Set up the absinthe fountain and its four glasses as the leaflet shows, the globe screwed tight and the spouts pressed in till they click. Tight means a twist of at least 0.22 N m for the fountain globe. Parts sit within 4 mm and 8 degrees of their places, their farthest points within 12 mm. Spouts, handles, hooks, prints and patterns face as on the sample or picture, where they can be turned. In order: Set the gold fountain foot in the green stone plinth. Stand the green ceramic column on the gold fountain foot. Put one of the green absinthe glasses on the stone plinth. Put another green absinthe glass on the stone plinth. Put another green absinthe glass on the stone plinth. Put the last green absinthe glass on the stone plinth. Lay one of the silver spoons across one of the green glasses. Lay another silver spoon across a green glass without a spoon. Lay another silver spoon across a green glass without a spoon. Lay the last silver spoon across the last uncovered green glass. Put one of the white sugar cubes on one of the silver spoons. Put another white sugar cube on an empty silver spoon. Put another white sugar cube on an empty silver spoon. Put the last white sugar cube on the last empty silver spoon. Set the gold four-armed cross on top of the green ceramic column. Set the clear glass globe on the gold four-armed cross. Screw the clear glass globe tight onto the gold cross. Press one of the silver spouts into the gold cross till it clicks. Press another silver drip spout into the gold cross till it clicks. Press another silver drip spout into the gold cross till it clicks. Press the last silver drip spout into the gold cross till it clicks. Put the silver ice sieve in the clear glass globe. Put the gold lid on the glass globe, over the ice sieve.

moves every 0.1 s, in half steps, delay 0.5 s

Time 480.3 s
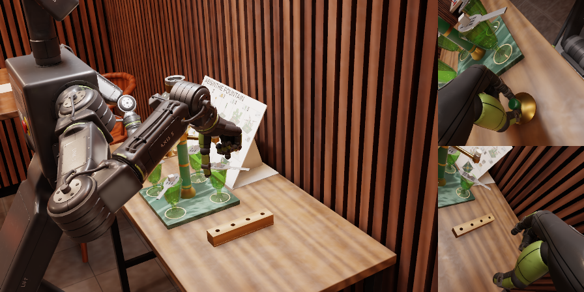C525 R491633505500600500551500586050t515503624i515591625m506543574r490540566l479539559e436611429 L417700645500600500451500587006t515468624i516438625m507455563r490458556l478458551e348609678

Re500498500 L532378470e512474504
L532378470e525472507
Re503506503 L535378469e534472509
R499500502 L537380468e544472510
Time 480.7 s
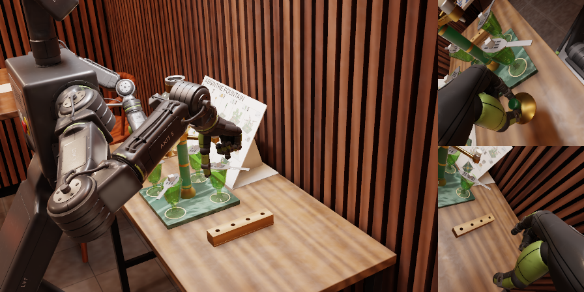C525 R491633504500600500551500586050t515503624i515591625m506543574r490540566l479539559e436611429 L421682641500600500451500587006t515468624i516438625m507455563r490458556l478458551e344604677

L537382468t502488497r500499500e549466509
L539382468e559460507
L541382466e568450502
L543384463
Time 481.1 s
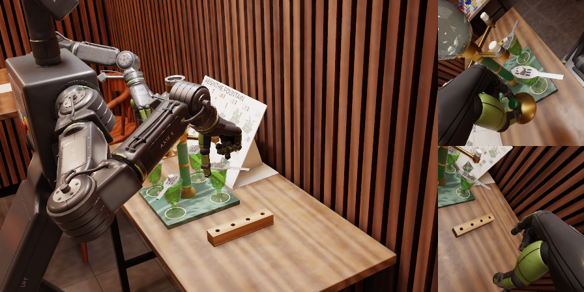C525 R491633504500600500551500586050t515503624i515591625m506543574r490540566l479539559e436611429 L428655635500600501450500587006t515468624i516438625m507455563r490458556l478458551e349599678

L547386458
L552392455
L557400449e584436476
L562418440e586438467
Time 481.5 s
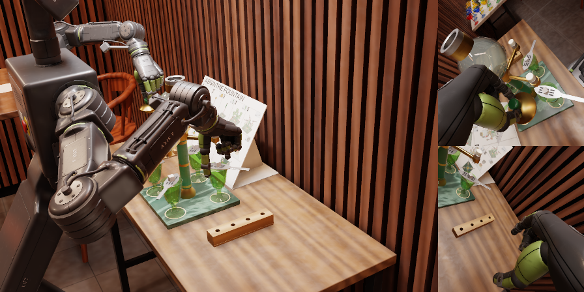C525 R491634505500600500551500586050t515503624i515591625m506543574r490540566l479539559e436612429 L436630628500600500450500587006t516468624i516438625m507455563r490457556l478458551e361590680

L563438433e586446462
L553472438e569466466
L538498454e547484477
L519506477498500499500e524496489
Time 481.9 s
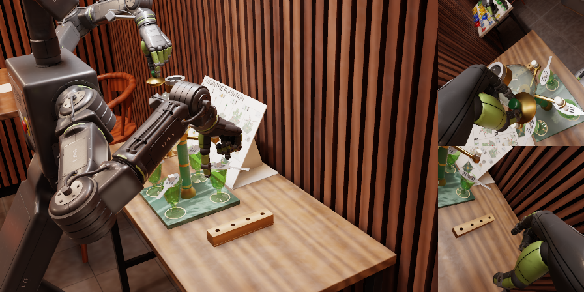C525 R491634505500600500551500586050t515503624i515591625m506543574r490540566l479539559e436612429 L447606618500600500450500587006t516468624i516438625m507455563r490457556l478458551e379577677

hold
hold
hold
hold
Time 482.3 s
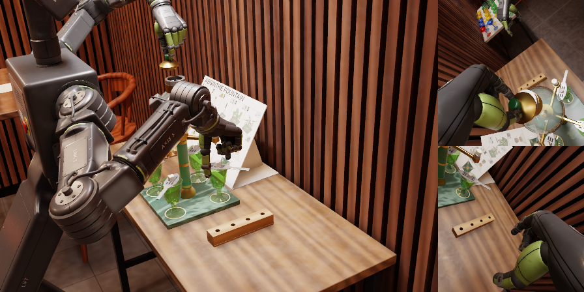C525 R491634504500600500551500586050t515503624i515591625m506543574r490540566l479539559e436612429 L460596605499600501450499587006t516468624i516438625m507455563r490457556l478458551e394569670

hold
L497498500
hold
L493498502
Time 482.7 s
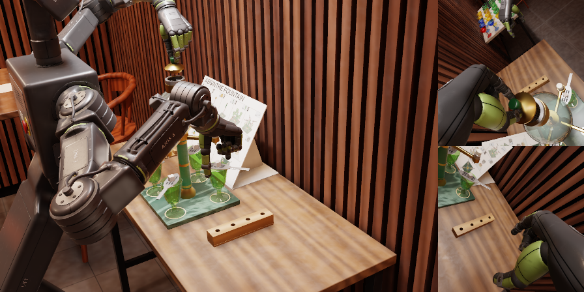C525 R491634505500600500551500586050t515503624i515591625m506543574r490540566l479539559e437612429 L461597603500600500450500587006t516468624i516438625m507455563r490457556l478458551e395569669

hold
hold
hold
L496516502
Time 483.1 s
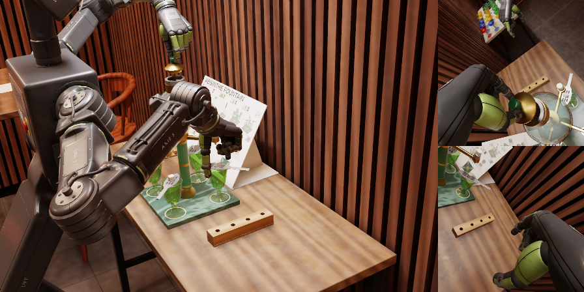C525 R491634504500600500551500586050t515503624i515591625m506543574r490540566l479539559e436612429 L461597603500600500450500587006t516468624i516438625m507455563r490457556l478458551e395569669

L495532503
L495534503
L496522502
L496512502
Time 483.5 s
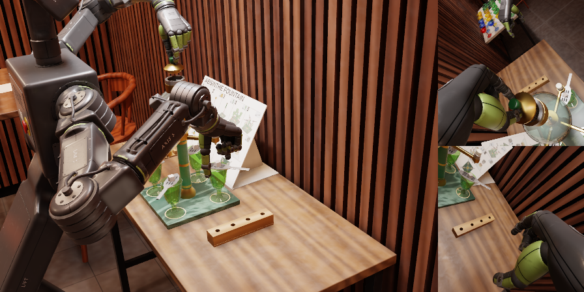C525 R491634505500600500551500586050t515503624i515591625m506543574r490540566l479539559e436612429 L461597603500600500450500587006t516468624i516438625m507455563r490457556l478458551e394569669

hold
L497498500
hold
Lt500491498i501509498
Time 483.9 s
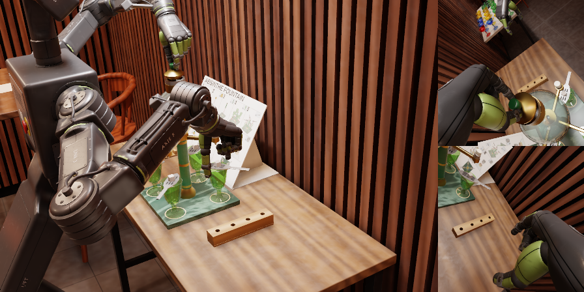C525 R491634505500600500551500586050t515503624i515591625m506543574r490540566l479539559e436612429 L460603603500600500450500587006t516468624i516438625m507455563r490457556l478458551e394572671

Lt500497499i500503499
Lt500501500i500499500
L496496502500502500500t500503500i500497500
L497492503t500505500i500495500
L498474506t500518499i500483499m500502503r500502503l500502504
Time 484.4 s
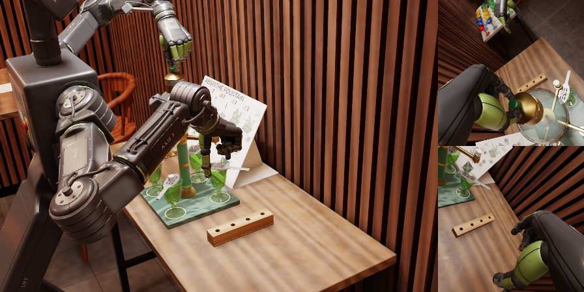C525 R491634504500600500551500586050t515503624i515591625m506543574r490540566l479539559e436612429 L460604603500600500450500587006t516468625i516438625m507455563r490457556l478458551e394573671

L497452513t500527500i500474500m499501506r500501503l500501503
L500430538t500526500i500474500r500502507l501502506e489476494
L504418565i500484500m500500506r500500504l501501504
L504418583500498500500m500500506r500500504l500500503
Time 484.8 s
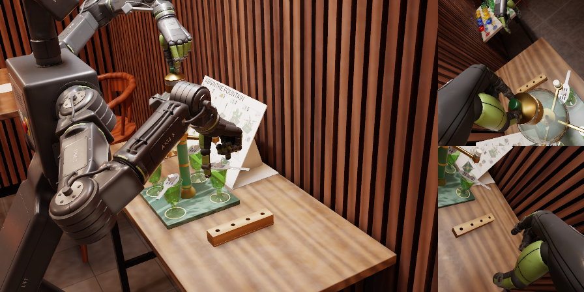C525 R491634505500600500551500586050t515503624i515591625m506543574r490540566l479539559e436612429 L460603603500600500451500587010t515470625i515436626m507455563r490457556l478458551e394572671

L503428588r500500502l500500502
L502452577r500500502
L500476560m500500501
L499492533r500500502l501500501e494496501
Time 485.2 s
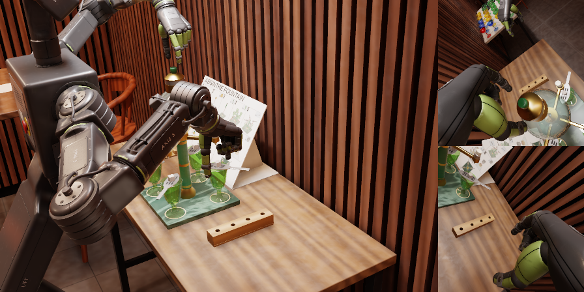C525 R491634504500600500551500586050t515503624i515591625m506543574r490540566l479539559e436612429 L461592609500600500451500587049t515497625i515409626m506456568r490459561l478460556e393569670

L498498512r500501501
Lr500501501
L497498500
hold
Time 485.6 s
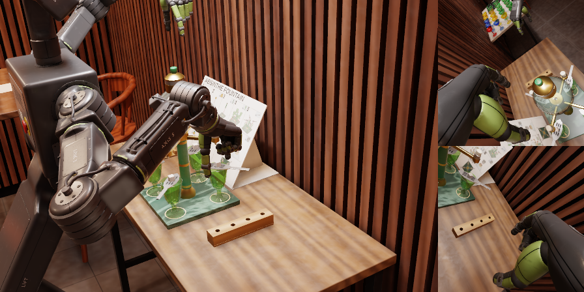C525 R491634505500600500551500586050t515503624i515591625m506543574r490540566l479539559e436612429 L462579627500600499451500587055t515501625i515406625m506456574r490459564l478461558e392568670

hold
hold
hold
hold
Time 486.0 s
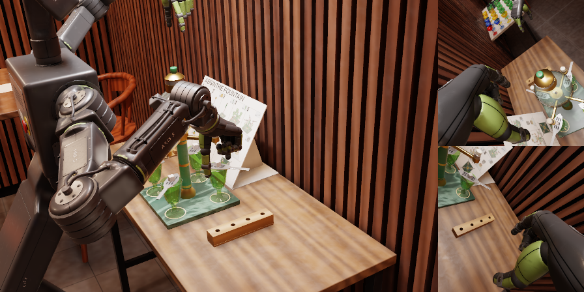C525 R491634505500600500551500586050t515503624i515591625m506543574r490540566l479539559e436612429 L462579628500600500451500587055t515501625i515406625m506456574r490460566l479461559e391567670

hold
hold
hold
hold
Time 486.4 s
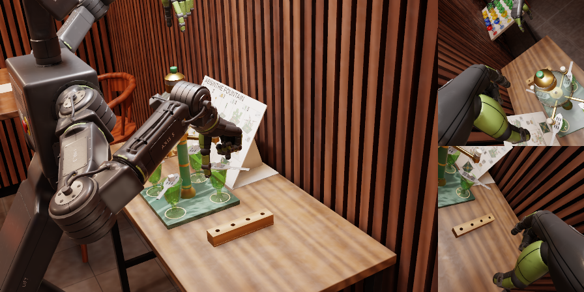C525 R491634505500600500551500586050t515503624i515591625m506543574r490540566l479539559e436612429 L462579628500600500451500587055t515501625i515406625m506456574r490460566l479461559e391567670

hold
hold
hold
hold
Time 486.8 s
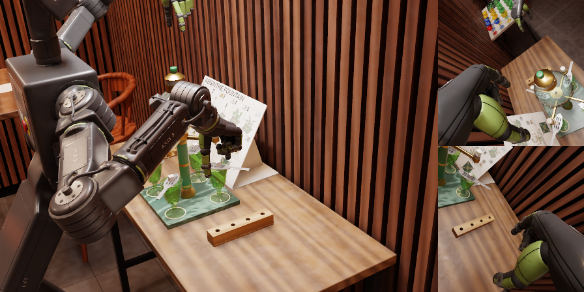C525 R491634505500600500551500586050t515503624i515591625m506543574r490540566l479539559e436612429 L462579628500600500451500587055t515501625i515406625m506456574r490460566l479461559e391567670

done
